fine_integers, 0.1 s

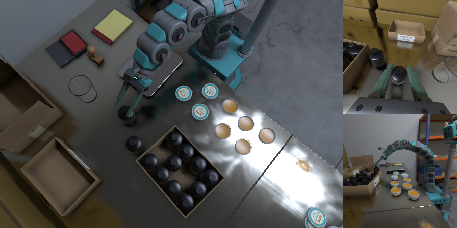R 708 50 899, 76 6 -65, 8 -100 0, 41. Camera 793 341 1653, -23 -20 -95, -67 74 1
70801,4965,89867,-28194,-1111,-12980,4104

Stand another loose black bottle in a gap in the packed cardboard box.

70673,5001,88767,-28222,-1096,-12968,3980
